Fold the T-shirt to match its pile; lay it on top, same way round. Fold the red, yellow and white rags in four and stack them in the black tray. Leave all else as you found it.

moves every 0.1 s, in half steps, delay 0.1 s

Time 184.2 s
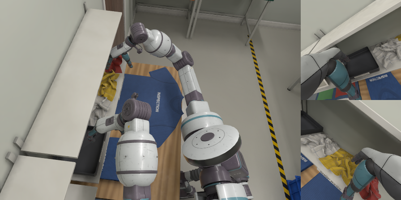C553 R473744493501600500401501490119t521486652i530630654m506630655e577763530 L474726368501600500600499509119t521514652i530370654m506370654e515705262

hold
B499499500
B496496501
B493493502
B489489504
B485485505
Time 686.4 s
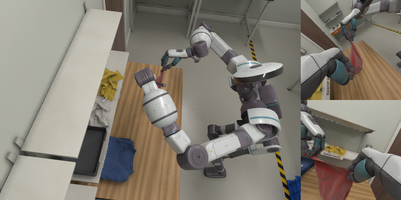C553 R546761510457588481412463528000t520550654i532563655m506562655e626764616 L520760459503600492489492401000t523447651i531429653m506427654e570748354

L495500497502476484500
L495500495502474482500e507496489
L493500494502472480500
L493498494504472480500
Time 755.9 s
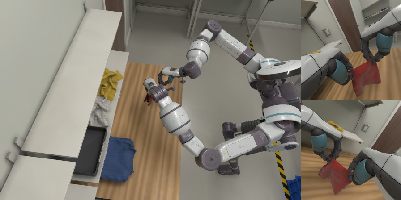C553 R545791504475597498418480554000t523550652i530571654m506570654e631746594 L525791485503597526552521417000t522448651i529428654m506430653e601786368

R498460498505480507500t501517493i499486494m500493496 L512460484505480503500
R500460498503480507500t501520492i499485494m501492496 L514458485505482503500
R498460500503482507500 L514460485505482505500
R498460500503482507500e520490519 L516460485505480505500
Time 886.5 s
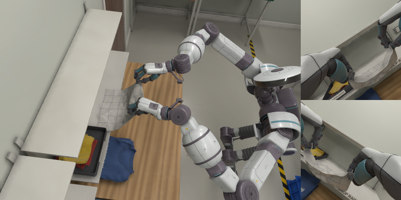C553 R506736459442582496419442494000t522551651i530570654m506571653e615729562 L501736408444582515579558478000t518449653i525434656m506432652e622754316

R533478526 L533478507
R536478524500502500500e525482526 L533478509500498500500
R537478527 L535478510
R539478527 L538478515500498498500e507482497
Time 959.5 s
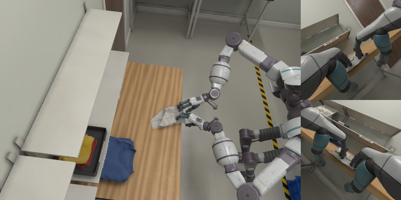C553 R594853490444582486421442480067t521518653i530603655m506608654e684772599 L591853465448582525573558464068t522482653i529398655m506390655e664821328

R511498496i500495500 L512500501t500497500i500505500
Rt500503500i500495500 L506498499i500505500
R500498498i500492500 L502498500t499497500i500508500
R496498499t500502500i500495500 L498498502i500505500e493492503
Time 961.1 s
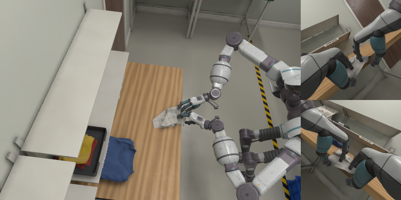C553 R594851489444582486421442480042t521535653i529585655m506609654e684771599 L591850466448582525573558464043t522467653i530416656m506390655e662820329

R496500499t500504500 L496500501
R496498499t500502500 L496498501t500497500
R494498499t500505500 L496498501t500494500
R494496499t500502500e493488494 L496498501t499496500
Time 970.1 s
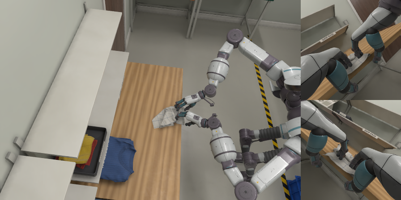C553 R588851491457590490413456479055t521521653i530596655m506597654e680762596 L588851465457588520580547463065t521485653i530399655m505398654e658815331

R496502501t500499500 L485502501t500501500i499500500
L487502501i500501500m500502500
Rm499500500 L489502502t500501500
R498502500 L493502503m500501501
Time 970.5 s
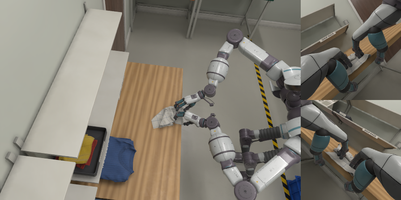C553 R587851491457590490413456479058t521519653i530597655m506598655e680762595 L585851466457588520580547463062t522483653i530401654m506400654e657815332

L496502501m500501501
R498502502m500499500
Lm501501500
hold
Rt500501500i500498500m500498500 Lt500498500i500501500m500502500
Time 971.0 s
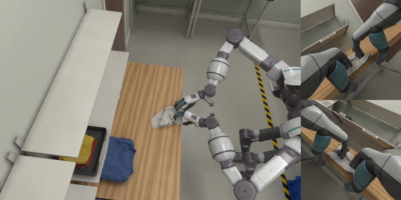C553 R587851491457590489413456479057t521520653i530597655m506598655e680762595 L584851466457588520580547463061t522483653i530402655m506401655e657815332

Rt500502500m500499500 Lt500497500i500502500
R500500498t501506500i500496500m500498500 L502502502t500499500i500501500
Rt500502500i500498500m500497500 Lt500499500i500501500m500501500
Rt500503500i500497500m500498500 L502500500t500494500i500504500m500503500
R502500498500498500500t500509499i500492499m500496499 L502500500t500499500i500501500m500502500
Rt500502500i500496500m500497500 L502500500500502500500t500497500i500504500m500505500e498492498
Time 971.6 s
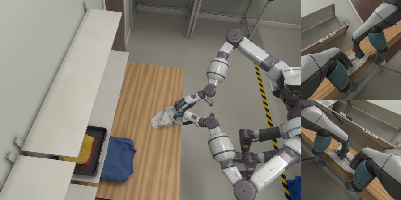C553 R587851491457590489413456479052t521523653i530594655m506597655e680762596 L584851466457588520580547463056t522479653i530404655m506402655e657815333

R502500500i500498500m500499500 L502500500i500502500m500501500
R502500500t500502500i500496500m500498500 L502500500t500492499i500505499m500503499
Rt500499500i500498500m500499500 L502500502t499500500i500501500m500502500
R500498498t500502500i500497500m500495500 L502498502t500498500i500504500m500505500
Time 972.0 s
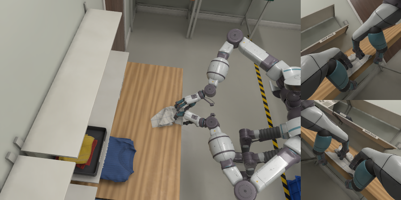C553 R588850491457590489413456479045t522527653i530591655m506594654e680762596 L585851466457588520580547462049t522475653i530407654m506404654e656814332

Rm500495500 L502498500t500499500i500504500m500505500
R502500498500498500500t500502500i500496500m500495500 L502498500t500496500i500504500m500505500
R502500498t500501500m500499500 L502500500500502500500i500503500m500505500
Rt500507499i500494499m500498499 L502500500m500501500
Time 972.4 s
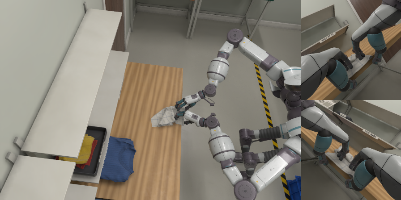C553 R588850491457590489413456478040t522528653i530588655m506590655e681762596 L585850466457588520580547462044t522473653i530410654m506408655e656814332

R500500500t500501500i500497500m500497500 L502500500t501490498i500507499m500504499
R502498498t500502500i500496499m500498500 Lt500499500i500502500m500504500
Rt501510498i500490498m500496499 L502498502t500498500i500503500m500505500
R500500500500498500500t502520495i500485496m500493498 Lt499500501i500503500m500505500
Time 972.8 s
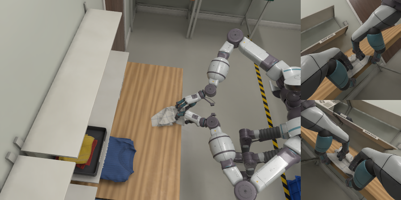C553 R588850490457590489413456478034t522531653i530584654m506587654e681762596 L586850466457588520579547461035t522468653i530414654m506411655e656814332

R500500500t502521494i500485496m500492498 L502500500t500501500i500501500m500502499
R502500498t501515496i500487497m500493499 L502500500500502498500t500491498i500505499m500504499
R502502498t500506499i500492498 L502500500t501482495i500511497m500507498
R500502500t499499501i500496500m500499501 Lt502477494i500514496m500508498
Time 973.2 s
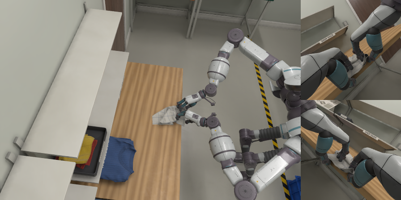C553 R589849490457590488413455477006t524550648i530573652m506579652e681762596 L587849467458588521579547461032t522467653i530416654m506414654e656814332

R500504500502498498500t499496502i500499501 L502500500t502483495i500512497m500507498
R502502500t498492503i500501501m500501501 Lm500505499
R502502498m500500501 L502502498t500498500i500504500m500503500
R502502498t499497501i500499500m500499500 L502502500500502500500t499503502i500501501m500501501
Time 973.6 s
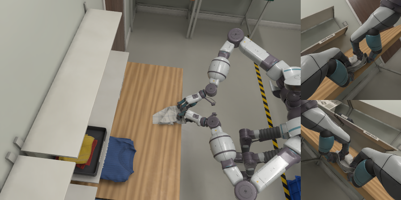C553 R589848490457590489413456476010t522545651i530572653m506579653e681761596 L587849467458588521579547461003t523448648i530427652m506423652e657813332

R502502498t500501500m500498500 L502502500t499506503i500499501m500500501
R502502498t500503500i499497500 L502502500t499503502i500501501m500501501
R502500498t500504499i499496499m500498500 L504500501t500499500i500503500m500502500
R502500498500498500500t500504499i500495499m500498500 Lt500496499i500504499m500503499
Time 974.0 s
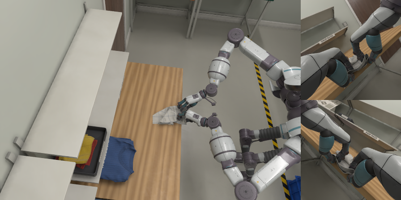C553 R590848490457590489413456476009t522545651i530572654m506577653e681761596 L588848467458588522579547460007t522453651i530427653m506423653e657813331

R502500498t500505499i500495499m500497500 L504500501t500495499i500505499m500504500
R504500499t500503499 L504500501498502500500t500495499i500505499m500504500
R505498497t500505499i500495498m500497499 L504498501t500495499
R505498497t500503500i500496499e500494500 L504498501t500493498i500507498m500504499
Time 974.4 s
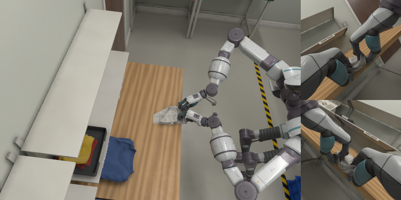C553 R590848490457590488414456476002t522549651i530569653m506574654e682761597 L588848467458588521578547460002t523450650i530429653m506426654e657813331

R502498498m500499500e500492500 L504498501t500492497i499507497m500504498
R502496498500498500500i500496499m500499500e502494500 L504498501i499507498
R504496499t500503499i500495499e502496500 L506498501t500498500i500503499m500501500
R504496499t500504499m500498500 L506496501500502500500
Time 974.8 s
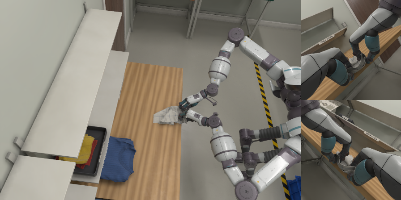C553 R591847489458590488414456475001t522549651i530569653m506573653e682760597 L589847467458588521578547459000t522448650i529429653m506428653e657812331

Li500504499
Ri500495498 Lm500501500
Rt500505499m500498500 Lt500497499i500504499m500501500
Ri499494498 Li500505499
Lm500501500
Rt501506498 Lt501496499
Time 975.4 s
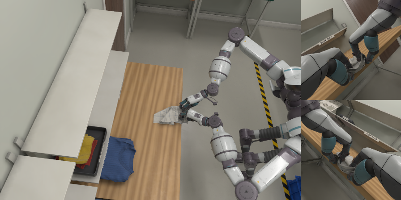C553 R592847489458590488414456475000t522549652i530568654m506570653e682760597 L590847467459588522578547459000t522449651i530430654m506429653e657812331

Rt501506498i500493498 Lm500502500
Rm500499499
hold
R500496500 L500498500t501495498i500505498
R500492500m500499500 L500492500
R500486502500500502500 L498486500
R500482502 L498482500
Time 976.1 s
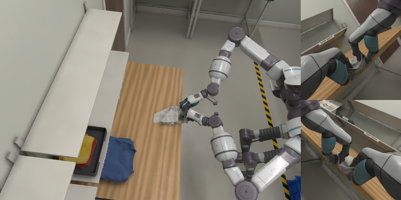C553 R592846489458590488414456475000t522549652i530568654m506570653e682759597 L590846467459588522578547459000t522449651i530431654m506431654e657812331

R498476502499500504500t501507498 L496476499t500495499e492484498
R496472501e505486503 L494470501e490480500
R494468501498500502500e506480501 L492468500e490480500
R492464500e506478501 L492466500e492480500
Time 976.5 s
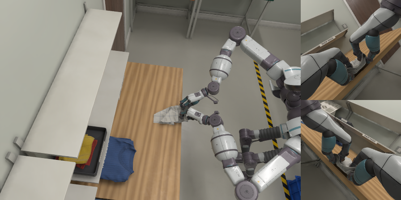C553 R591840489456589487415454475000t522549652i530568654m506569653e684756598 L589840468459588522578547459000t522449651i530431654m506431653e655808331

R491464502500500502500e504478499 L492464500t501495498e491478502
R487462501 L487458501m500501499e489476502
R485460501 L485458501500498500500e487474503
R481456502 L482456500
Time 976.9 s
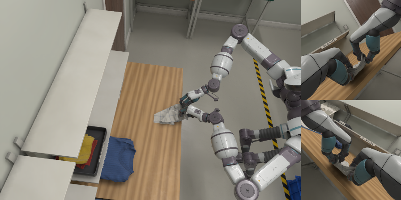C553 R589832489455588487415453475000t522549652i530568654m506569653e685751598 L586832468458588522578547459000t521449651i530431654m506431653e652803331

R477452501 L479452501
R475450501500502500500e501480496 L475450501
R475450503e502490498 L473450500
R472450504 L473448502500498500500
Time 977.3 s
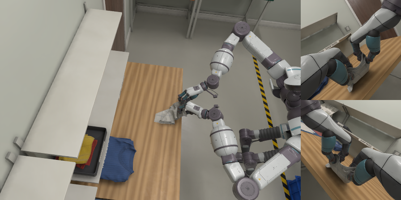C553 R584823489455588487415453476000t522549652i530568654m506569653e685747597 L582823468458588521578547459000t521449651i530431654m506432653e651799332

R473450502m500499500 L473450502
R471446502500502500500 L471448502e488470506
R473450502i500493498e498478491 L471450500e488468508
R473450500e499492496 L471450500e488468510
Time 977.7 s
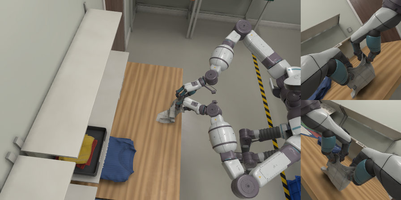C553 R578812490455588487415453477000t522549652i530568654m506569653e686742596 L576812468458588521579547460000t521449651i530431654m506432653e648793334

R471452502e499490496 L473452502e490472508
R470452504t501508498m500498500e498476489 L471450502e490474510
R469450501e496478491 L469450501e490474510
R469452501i499493497e495498497 L469452501502500502500e489474514
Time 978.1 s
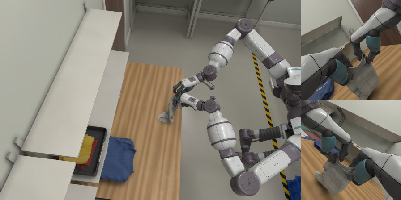C553 R571801490455588487415453477000t522549652i530567655m506569654e685737594 L569800468458589521579547460000t521449651i530431654m506432653e644785337

R467450503t501509497i499492497 L469450501e492472510
R466452505500500502500 L467454501
R467450501e492486488 L467450501
R469452501e491504494 L467452501
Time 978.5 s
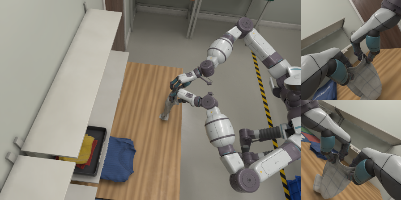C553 R564790491454588487415453477000t522549652i530568655m506569654e684734592 L562790468458588521578547460000t521449651i530431654m506432653e642779340

R469452503500500502500 L467450503
R469454503 L469452503502500502500
R469454501 L471454502
R471454500 L472456498e493472513
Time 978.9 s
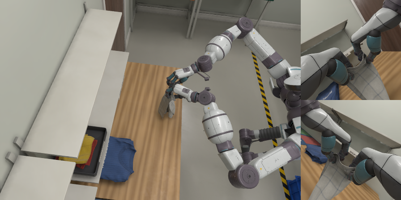C553 R557780491454588487415452477000t522549652i530568655m506569654e682732589 L555779469457588522578548460000t521449651i530431654m506432653e640774343

R471456500502500502500e490492488 L471454500e493470513
R473456500e488506491 L473454500e493474515
R473460502500500502500t501510497i500491497m500498499e488502491 L473460500e493480513
R473458502t501509497e492488488 L473458500502498502500e492478517
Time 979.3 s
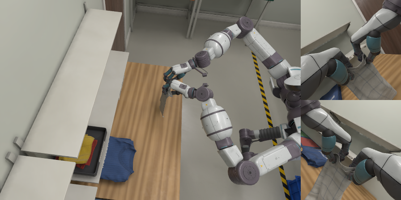C553 R551770491453588487416452476000t522549652i530568655m506568654e679731586 L549770469457588522578548460000t521449651i530431654m506432653e638768346

R475458501 L475458501
R478458499500502502500e489496487 L478460499502500502500
R480462500e487512493 L480462500
R481472502500500502500 L482470500
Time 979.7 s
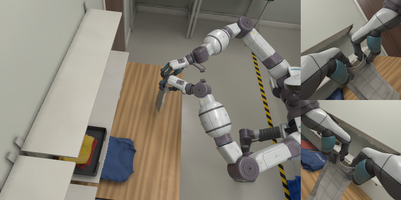C553 R545761491452587487416451477000t522549652i530567655m505568654e677730583 L543761468456587523578550461000t521449651i530431654m506432653e637764349

R485480503 L485478501500500502500
R490484500 L490484500
R496490499 L496492499
hold
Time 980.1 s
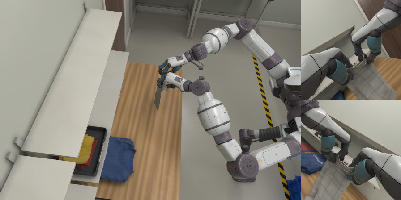C553 R542757491452587487416450477000t522549652i530567655m505568654e676729582 L540757469455587522577550461000t521449651i530431654m506432653e636763351

R500500500
hold
hold
hold
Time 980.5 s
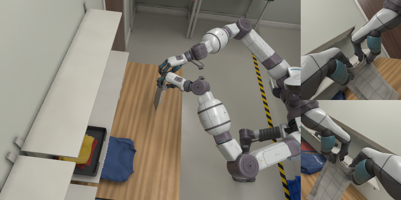C553 R542757491452587487416450477000t522549652i530567655m505568654e676729582 L540757469455587523577550461000t521449651i530431654m506432653e636763351

hold
hold
hold
hold
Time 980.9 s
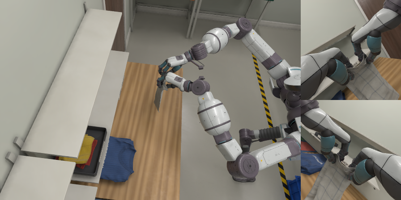C553 R542757491452587487416450477000t522549652i530567655m505568654e676730582 L540757469455586523577550461000t521449651i530431654m506432653e636763351

hold
hold
hold
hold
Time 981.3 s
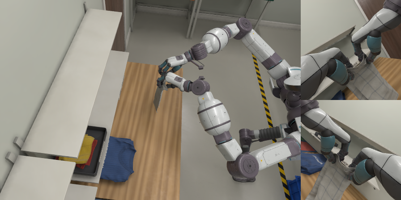C553 R542757491452587487416450477000t522549652i530567655m505568654e676730582 L540757469455586522577550461000t521449651i530431654m506432653e636763351

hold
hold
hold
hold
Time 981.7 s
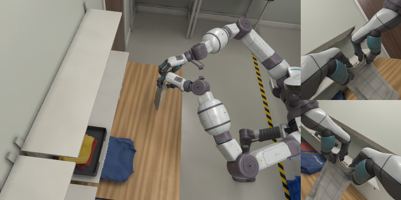C553 R542757491452587487416450477000t522549652i530567655m505568654e676730582 L540757469455587522577550461000t521449651i530431654m506432653e636763351

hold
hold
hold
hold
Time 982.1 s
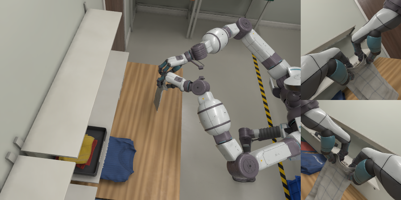C553 R542757491452587487416450477000t522549652i530567655m505568654e676730582 L540757469455586522577550461000t521449651i530431654m506432653e636763351

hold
B500499501
B500496503
B501491507
B502486510
B502482513
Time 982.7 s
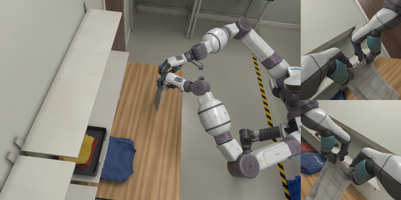C553 R542757490452587486417450476000t522549652i530567655m505568654e675730583 L540757468455586522578550462000t521449651i530431654m506432653e637763351

B502478516
B503474518
B503471521
B504469523
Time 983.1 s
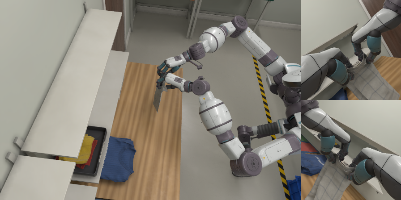C553 R540756488453587484418450472000t522549652i530567655m505568654e666729589 L539756466454586520580550466000t521449651i530431654m506432653e644763355

B504466525
B504464526
B504463527
B505463527
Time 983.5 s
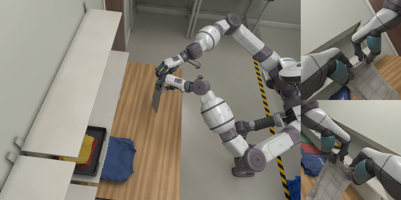C553 R537757485454587480420450465000t522549652i530567655m505568654e655729595 L538757463452586516582550472000t521449651i530431654m506432653e651763361

B505462527
B504463527
B504464527
B504465526
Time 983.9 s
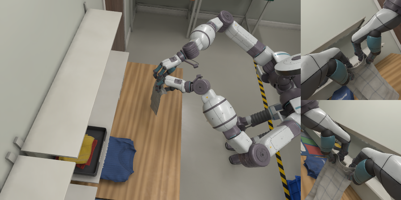C553 R534757482456587477424450459000t522549652i530567655m505568654e643730601 L537757460451587512584550479000t521449651i530431654m506432653e658763367

B504467524
B504470522
B503473520
B502476517
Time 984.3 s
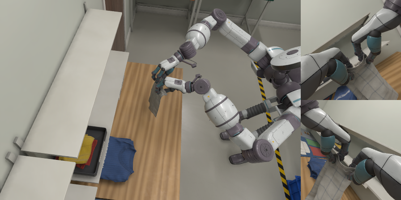C553 R532757479458587473427450454000t522549652i530567655m505568654e632729605 L537757457451586509585550485000t521449651i530431654m506432653e663763373

B502479515
B502484512
B501488509
B501493505
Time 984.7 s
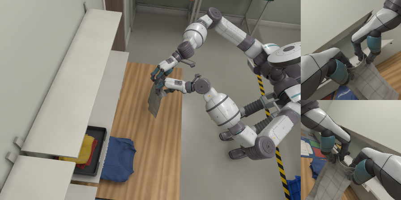C553 R531757477459587472429450451000t522549652i530567655m505568654e627729607 L537757456450586506586550489000t521449651i530431654m506432653e666763376

hold
hold
hold
hold
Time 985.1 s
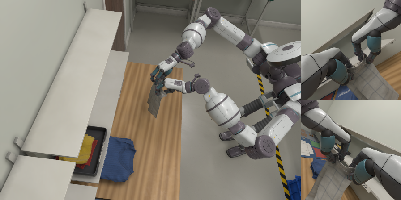C553 R531757477459587471429450450000t522549652i530567655m505568654e626730607 L536757455450587506586550489000t521449651i530431654m506432653e666763376

hold
hold
hold
hold
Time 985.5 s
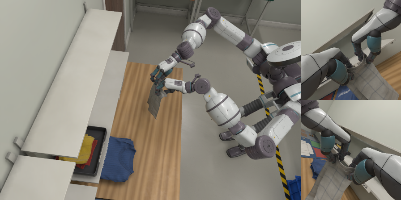C553 R531757477459587471429450450000t522549652i530567655m505568654e626730607 L536757455450587506586550489000t521449651i530431654m506432653e666763376

hold
hold
hold
hold
R501500496500496498500 L505500497500496500500
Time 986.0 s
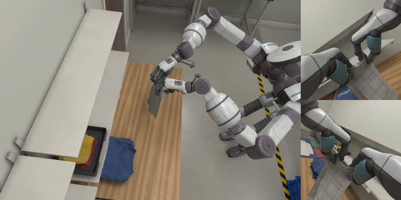C553 R531757477459587471429450450000t522549652i530567655m505568654e626730607 L536757455450586506586550489000t521449651i530431654m506432653e666763376

R502500492500492498500 L510500494500492498500
R505500487501488496500 L514500491501490496500
R506500483501486494500 L517500487503486495500
R507500479501482494500 L522498484503482495500
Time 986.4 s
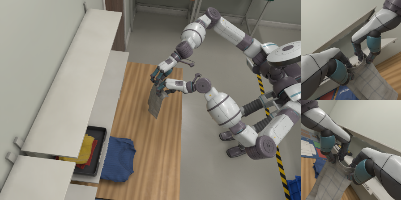C553 R532757474463588469431452445000t522549652i530567655m505568654e626729606 L539757453451587504587549495000t521449651i530431654m506432653e667762375

R507500477502478492500 L524498483503478495500
R507500477500478492500t501510497 L526500483504478493500t501492498i499507498m500501500
R508498475500478492500t501512496i499489496m501497499 L524500483504478493500t502490497i499508498m500502500
R506500473502478492500t501515495i499488496 L524500483504478493500t502487496i499510497m500503499
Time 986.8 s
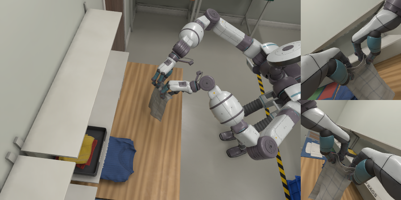C553 R534757469473590465438456435000t522549652i530567655m505568654e623732603 L544757449455589500589545510000t521449651i530431654m506432653e668761375

R506502473503478495500t501513496i499489496e481520473 L524500483504478493500t502488496e503484497
R506502473503478495500t501511496i499490496m500498499e482522471 L522500482503478495500t503486495i499511496m500503499e502482500
R508500473502478492500t501509497i499491497e480528469 L522500482503478495500t503484494i499513495m501504498
R508500473502478492500t501512496i499489496e481524465 L522500482504478493500t502490497i500508497m501502500
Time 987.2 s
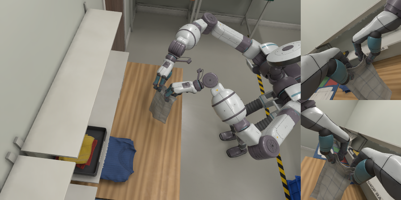C553 R536757463483592464448460424000t521549653i530567655m506567654e619737596 L550757446459591496587541526000t520449652i529431654m506433653e669758375

R506502473503480495500t501511497i500490497e482524463 L520500482504478493500t502494498i500506498m500501500
R507502471505480495500t502513496i500489496m500497499e479522454 L520500482505478495500
R507500471503480495500t501512496i500490496m500498499e483516455 L520500482505478495500t502493498
R509502467503480495500t501510497i499491497 L521502480505478495500
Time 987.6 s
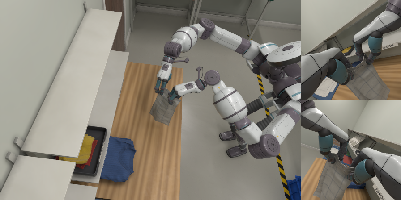C553 R538757457493593464459465416000t522549653i530567655m506567654e615741587 L554757442463593494583536542000t520449652i530431654m506433653e668757375

R509502467505478495500t501513496i499489496m500497499 L520502482505478495500
R508502463506478493500t501510497i499490497m500498500 L519502480505478495500i500507498
R507504459506480493500t501513496i499489496m500497499 L519504478505476495500t502492497
R508506457507480495500t502516494i499487495m500496498 L520504476505476495500t502493498
